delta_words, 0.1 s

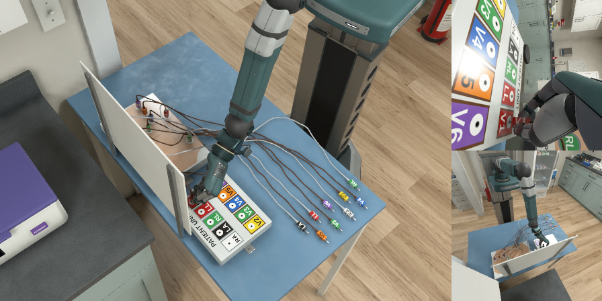R -76 1139 603, -64 75 -12, 1 -15 -99, 0, tips 13 36 123, 17 57 125, 6 44 65. Base. Camera 1199, 1 83 55, 100 -1 0

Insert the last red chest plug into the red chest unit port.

R down 8 away 2 tipaway 0t508533484i507466481m500501499 B500500500
